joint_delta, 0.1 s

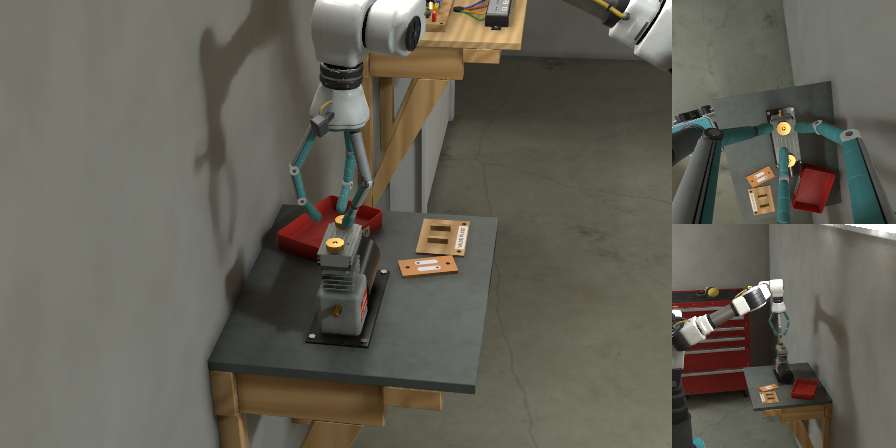R joints 124 15 -106 88 114 -80 117, 637 32 1028, 8 4 -100, 66 -75 2, 38, tips 0 -25 200, 22 12 199, -22 12 199. Torso joints 279. Base. Camera 567 1456 1832, 4 -87 -50, -100 -3 -4

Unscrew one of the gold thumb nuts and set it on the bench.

R505468461452547496762501t500500500i501501500m499501500
